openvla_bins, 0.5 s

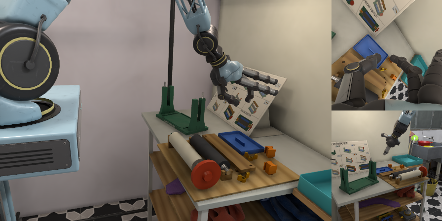R 289 -43 957, 56 69 46, 77 -25 -58, 23, tips 0 -27 176, 30 125 157, 0 19 178, -30 125 157. Camera 471, 3 -94 -33

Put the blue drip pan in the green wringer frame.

137 157 147 90 64 135 22 128 128 128 128 128 127 128 128 128 128 128 127
